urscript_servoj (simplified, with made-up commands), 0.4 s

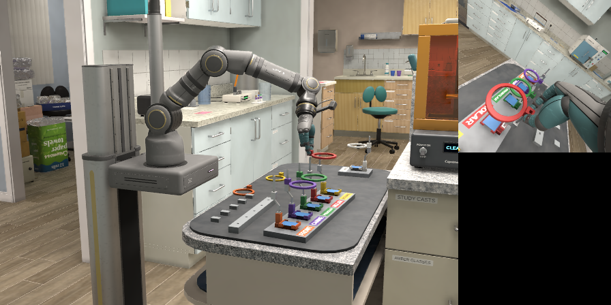R joints -5 38 17 77 -49 81 133, 556 32 180, 18 -2 -98, -9 -100 1, 3, tips 13 28 104, 13 49 105, 5 38 53. Torso joints 546. Base. Camera 957 -1467 481, -40 90 -19, 91 41 -1
servoj([-0.0953, 0.6584, 0.3005, 1.3477, -0.8534, 1.4140, 2.3230])
rq_move(244)
set_thumb([0.013, 0.028, 0.104])
set_index([0.013, 0.049, 0.105])
set_middle([0.005, 0.038, 0.053])
set_torso([0.546])
set_base([0.000, 0.000, 0.0000])

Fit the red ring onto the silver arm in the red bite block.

servoj([-0.1001, 0.6767, 0.2915, 1.3664, -0.8605, 1.3855, 2.3514])
rq_move(255)
set_thumb([0.014, 0.040, 0.100])
set_index([0.015, 0.036, 0.100])
